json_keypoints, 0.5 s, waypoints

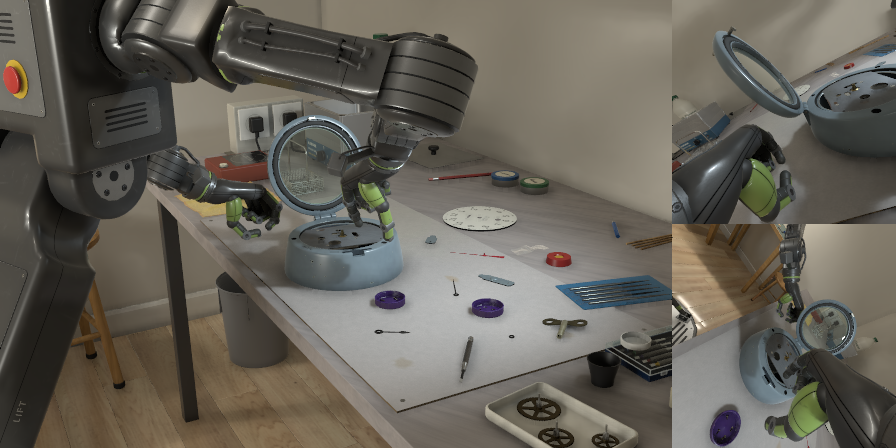R 376 -250 115, 24 -4 -97, 28 96 3, 39, tips 15 9 125, 15 84 126, 6 44 75, -10 41 66, -21 39 60. L 433 42 26, 22 -29 -93, -91 29 -31, 3, tips 17 -34 107, 18 -60 107, 6 -43 74, -10 -40 66, -21 -39 59. Base. Camera -620 -997 554, 73 60 -33, 62 -78 -4
{"right": {"points": [347.8, -244.9, 231.1, 367.8, -278.1, 113.7, 384.6, -221.1, 115.4], "thumb": [14.7, 9.4, 124.7], "index": [15.0, 84.2, 125.5], "middle": [6.0, 43.5, 74.7], "ring": [-10.0, 40.7, 66.3], "little": [-21.4, 38.8, 59.9]}, "left": {"points": [406.2, 77.2, 137.4, 422.7, 45.5, 22.3, 443.2, 39.0, 29.3], "thumb": [17.5, -33.9, 106.6], "index": [18.3, -59.6, 107.4], "middle": [6.1, -43.4, 74.2], "ring": [-10.0, -40.2, 66.2], "little": [-21.4, -39.3, 59.4]}, "base": [0.0, 0.0, 0.000]}

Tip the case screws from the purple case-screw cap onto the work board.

{"right": {"points": [301.8, -277.4, 187.8, 358.5, -311.0, 83.2, 363.5, -251.7, 83.8], "thumb": [14.9, 9.2, 124.7], "index": [15.0, 84.4, 125.5], "middle": [5.8, 42.9, 74.3], "ring": [-10.2, 39.9, 65.4], "little": [-22.3, 38.9, 59.4]}, "left": {"points": [407.0, 77.5, 137.5, 422.7, 46.0, 22.2, 443.5, 39.4, 29.1], "thumb": [17.3, -33.7, 106.7], "index": [18.2, -59.8, 107.5], "middle": [5.8, -43.1, 74.4], "ring": [-10.1, -40.0, 65.3], "little": [-21.1, -39.3, 59.5]}, "base": [0.2, 0.1, 0.000]}
